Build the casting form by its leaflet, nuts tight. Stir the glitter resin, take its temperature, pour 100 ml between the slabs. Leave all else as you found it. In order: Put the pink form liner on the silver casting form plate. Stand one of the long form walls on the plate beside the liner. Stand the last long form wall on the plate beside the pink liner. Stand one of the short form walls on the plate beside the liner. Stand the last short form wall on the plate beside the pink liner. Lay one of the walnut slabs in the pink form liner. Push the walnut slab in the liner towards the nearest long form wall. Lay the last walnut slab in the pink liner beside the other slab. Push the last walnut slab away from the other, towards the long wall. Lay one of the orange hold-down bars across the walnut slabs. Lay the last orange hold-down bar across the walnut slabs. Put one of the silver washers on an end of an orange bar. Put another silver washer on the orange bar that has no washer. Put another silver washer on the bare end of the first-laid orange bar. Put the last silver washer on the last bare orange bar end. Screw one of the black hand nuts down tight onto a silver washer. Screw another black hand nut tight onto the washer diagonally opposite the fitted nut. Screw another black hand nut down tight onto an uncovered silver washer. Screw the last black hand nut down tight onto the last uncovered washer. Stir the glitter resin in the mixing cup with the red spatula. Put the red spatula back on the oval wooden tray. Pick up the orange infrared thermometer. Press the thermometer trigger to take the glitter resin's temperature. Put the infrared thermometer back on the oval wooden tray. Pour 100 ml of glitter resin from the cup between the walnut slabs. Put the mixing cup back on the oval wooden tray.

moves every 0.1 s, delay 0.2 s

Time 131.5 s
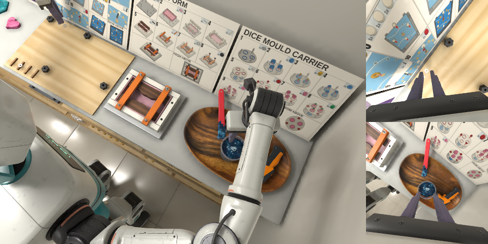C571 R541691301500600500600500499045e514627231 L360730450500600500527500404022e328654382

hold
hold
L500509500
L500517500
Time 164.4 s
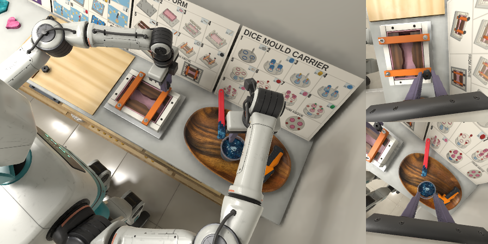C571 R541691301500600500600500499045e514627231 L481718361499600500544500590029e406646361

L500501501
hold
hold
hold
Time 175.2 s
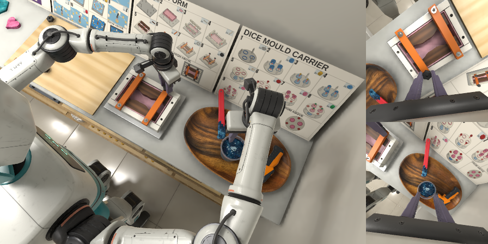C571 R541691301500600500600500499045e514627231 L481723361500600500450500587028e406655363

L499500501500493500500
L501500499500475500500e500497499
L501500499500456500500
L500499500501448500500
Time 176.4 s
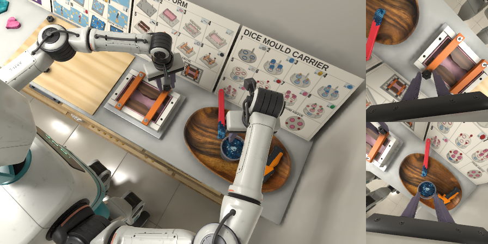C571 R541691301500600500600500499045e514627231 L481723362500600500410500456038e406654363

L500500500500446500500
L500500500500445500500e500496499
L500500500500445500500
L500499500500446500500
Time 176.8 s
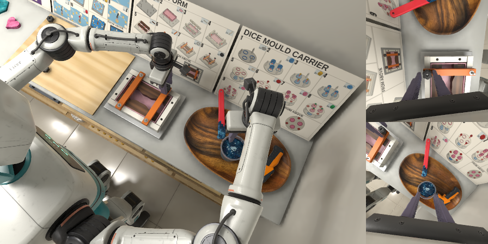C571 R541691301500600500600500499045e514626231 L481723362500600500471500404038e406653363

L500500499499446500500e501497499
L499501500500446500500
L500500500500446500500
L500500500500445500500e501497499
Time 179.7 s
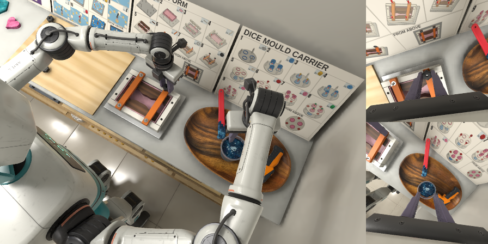C571 R541691301500600500600500499045e514627231 L481723361500600500571500429029e406652362

L498500500501555501500
L498500500501555500500e500499501
L499500501500555500500
L499500500500555500500
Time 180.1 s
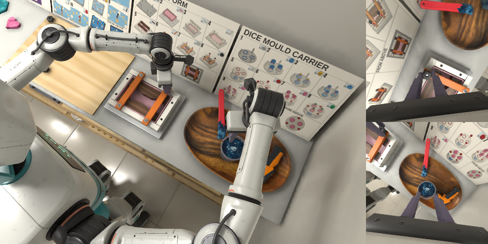C571 R541691301500600500600500499045e514627231 L481723361500600500495500400029e406653362

L500500501500555500500
L500500500500555500500e499499500
L500500500500555500500
L499500500500555500500
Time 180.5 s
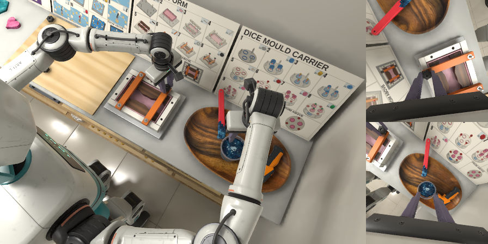C571 R541691301500600500600500499045e514627231 L481723361500600500423500436028e406654363

L499500500500555500500
L499500500500555500500e501501500
L499500500500555500500
L499500500500555500500
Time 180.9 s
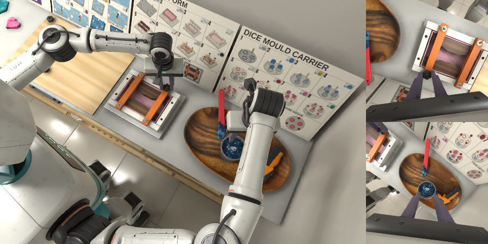C571 R541691301500600500600500499045e514627231 L481723361500600500401500514028e406655363

L499500500500555500500e498501501
L499500500500551500510
L499500500500531500500
L499500500500509500500
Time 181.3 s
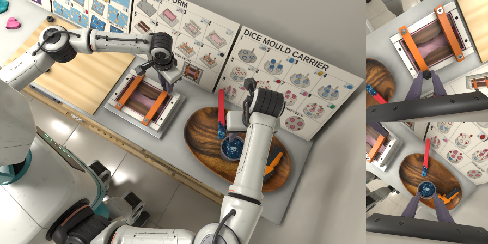C571 R541691301500600500600500499045e514627231 L481723361500600500443500582028e406655363

L499500500500499500500
L499500500500494500500
L500500500500476500500e499497500
L500500500500458500500
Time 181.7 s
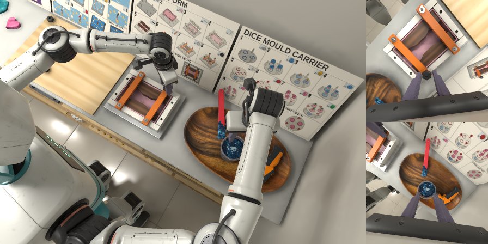C571 R541691301500600500600500499045e514626231 L481723362500600500457500590038e406655363

L500499500500450500500
L500500500500448500500e499498500
L500501500500448500500
L500500500500449500500
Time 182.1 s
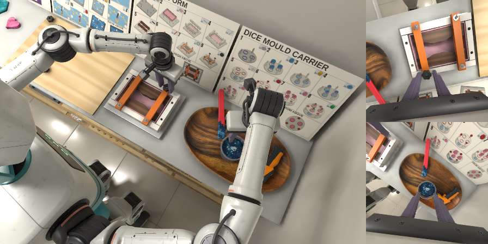C571 R541691301500600500600500499045e514627231 L481723361500600500412500548038e406655363

L500500500500449500500e502496499
L500500500500448500500
L501500500500448500500
L500500500500448500500
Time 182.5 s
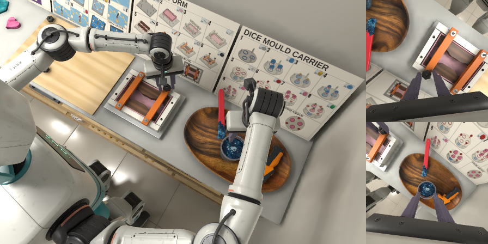C571 R541691301500600500600500499045e514627231 L481723362500600500404500472038e406654363

L500500500500448500500e501496499
L500500500500449500500
L500499500500449500500
L500500500500448500500
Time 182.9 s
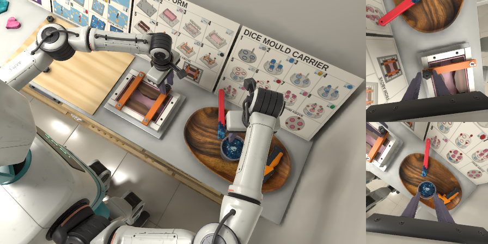C571 R541691301500600500600500499045e514627231 L481723362500600500452500412038e406653363

L500500500500448500500
L500500500500448500500e500496499
L500500500500448500500
L500500500499449500500
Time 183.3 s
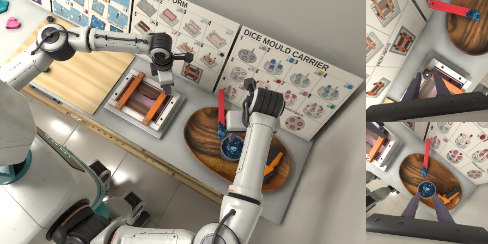C571 R541691301500600500600500499045e514627231 L481723361500600500528500404038e406653362

L500500500499449500500e498497500
L500500500500448500500
L500500499500448500500
L500500500500449500500
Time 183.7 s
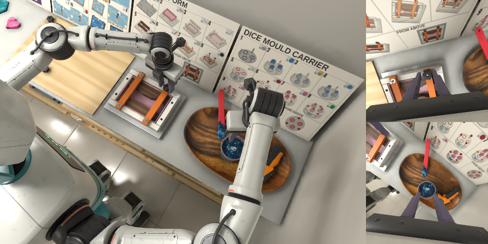C571 R541691301500600500600500499045e514627231 L481723362500600500587500451038e406652362

L500500501500449500500e499494499
L500500500500448500500
L500499499500448500500
L500500500500452500462
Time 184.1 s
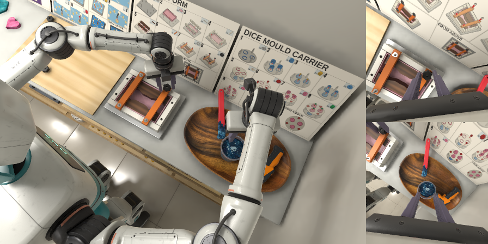C571 R541691301500600500600500499045e514627231 L481723362500600500596500527038e406650362

L500500500500469500500
L500500500500488500500
hold
hold
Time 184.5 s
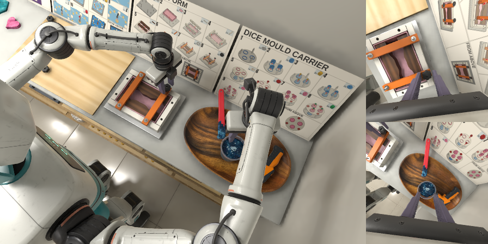C571 R541691301500600500600500499045e514627231 L481723362499600500566500575038e406650361

hold
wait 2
L500500500500522499500
L500500500500544499500e498499502
L500500500500551500500
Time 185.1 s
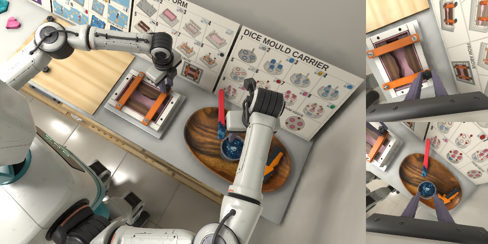C571 R541691301500600500600500499045e514627231 L481723361499600500566500575030e406650361

L500500500501552500500
L499500500501552500500
L499500500500552500500e499501501
L499500500500552500500
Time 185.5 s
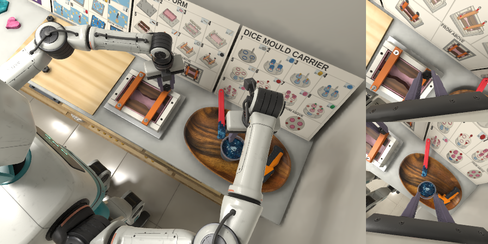C571 R541691301500600500600500499045e514627231 L481723361500600500599500513030e406651362

L499500500500552500500
L499500500500552501500
L499500500500553501500e500500499
L499500500500553500500
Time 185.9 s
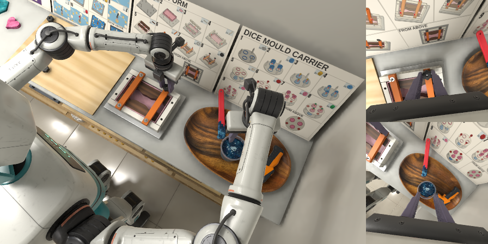C571 R541691301500600500600500499045e514627231 L481723361500600500579500439030e406652362

L499500500500552500500
L499500500500552501500
L499500501500552501500e502500498
L499500501500553500500
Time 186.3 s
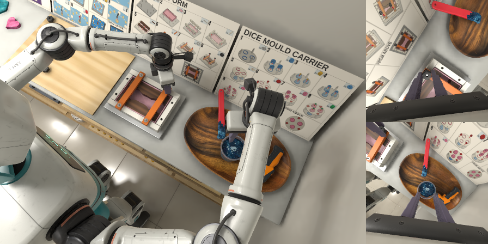C571 R541691301500600500600500499045e514627231 L481723361500600500512500401030e406653363

L500500501500553499500
L500500500500553500500
L500500500501553500500e499499500
L500500500500554500500
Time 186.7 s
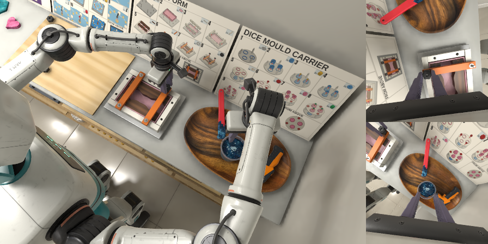C571 R541691301500600500600500499045e514627231 L481723361500600500439500421028e406654363

L500500499500554500500
L500500499500554500500
L499500500500553500500e499500501
L499500500500553500500
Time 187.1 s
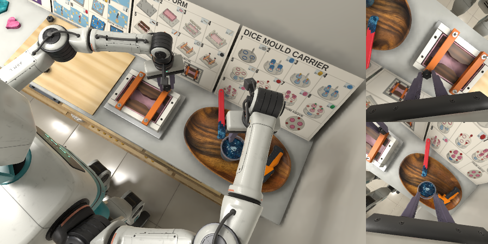C571 R541691301500600500600500499045e514627231 L481723362500600500401500488030e406654362

L499500500500553500500
L499500500500553500500e501499500
L499500501500550500500
L500500501500531500500
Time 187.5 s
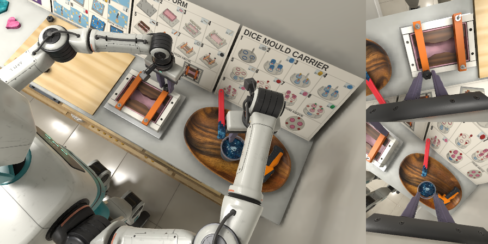C571 R541691301500600500600500499045e514627231 L481723361500600500422500562030e406655363

hold
L499500501500503500500
hold
hold
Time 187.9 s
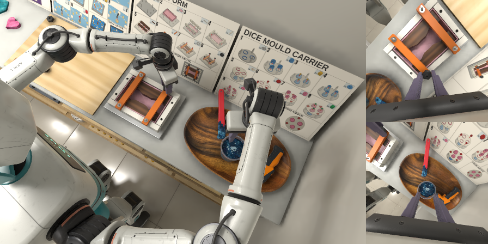C571 R541691301500600500600500499045e514627231 L481723361500600500458500591030e406655363

L499500501500500501510
L499500501500500501509
hold
hold
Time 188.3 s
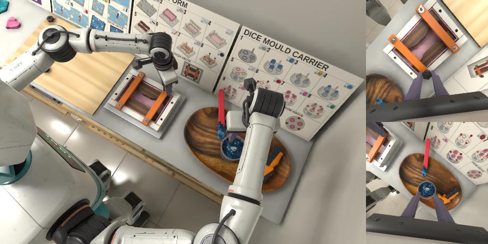C571 R541691301500600500600500499045e514627231 L481723361500600500459500591030e406655363

hold
hold
L500498499
L500490499
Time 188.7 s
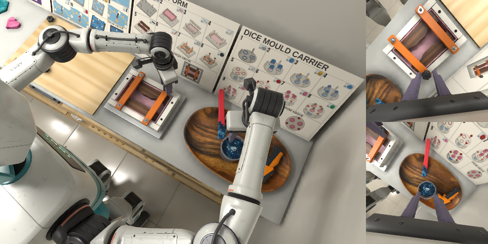C571 R541691301500600500600500499045e514627231 L481723362500600500459500591039e406655363

L497482502500498500504
L483484514500485499500
L466491527500471500500e466492528
L455498536500463500500e456493532
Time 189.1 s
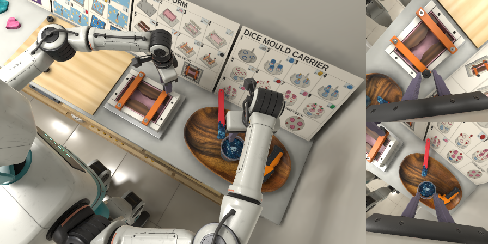C571 R541691301500600500600500499045e514627231 L480719362500600500458500591039e405653363

L452502537500460500500
L452503537500460500500
L452503537499460501500
L452503537499460501500e456499515
